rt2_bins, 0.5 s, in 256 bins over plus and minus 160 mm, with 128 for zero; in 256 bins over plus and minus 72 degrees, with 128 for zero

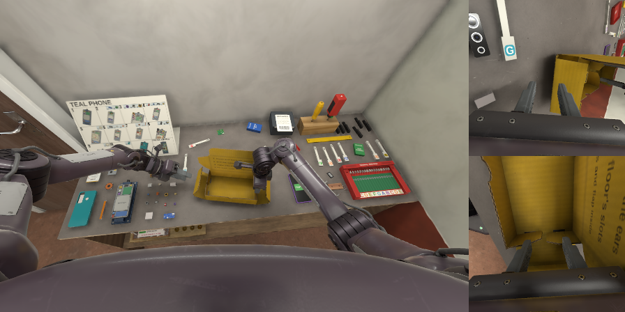R 455 -97 867, 1 0 -100, 100 -8 1, 49. L 493 213 864, 1 -71 -70, -7 -70 71, 35. Base. Head 0 57. Camera 124 2 1613, 54 0 -84, 0 -100 0

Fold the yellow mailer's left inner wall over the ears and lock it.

0 128 128 128 128 128 128 141 126 106 121 131 128 128 174 128 128 128 128 128
